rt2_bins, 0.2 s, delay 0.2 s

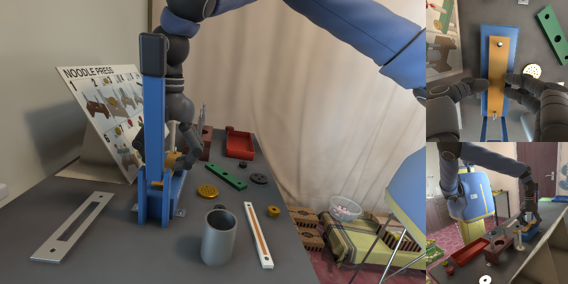R 722 43 69, -3 -1 -100, -97 -23 4, 26, tips 0 -26 159, 15 23 160, -15 23 160. Base. Camera 525 463 316, 21 -91 -36, -96 -27 12

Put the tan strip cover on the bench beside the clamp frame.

0 129 128 135 128 128 128 236 128 128 128 128 128 128 128 128 128 128 128 128
